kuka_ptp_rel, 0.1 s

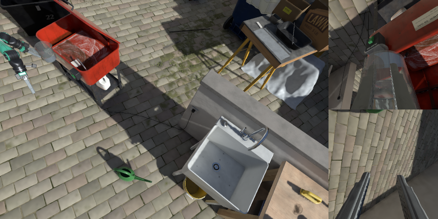R joints 97 -35 127 -21 -55 110, -100 -423 593, -37 -56 -75, -21 -73 65, 44. L joints -61 -6 79 -15 -42 28, 201 -75 453, 40 -36 -84, 66 75 -1, 22. Torso joints 620. Base. Camera -272 -1389 1730, 43 11 -90, 49 -86 13

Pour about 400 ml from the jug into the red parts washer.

R: PTP_REL {A1 -0.13, A2 -0.10, A3 0.00, A4 -0.09, A5 0.02, A6 0.17}
L: PTP_REL {A1 0.14, A2 -0.07, A3 0.08, A4 0.07, A5 0.01, A6 -0.19}
L: GRIP(0.4)
SET_base({forward -0.2, left -0.4, turn_left 0.01})
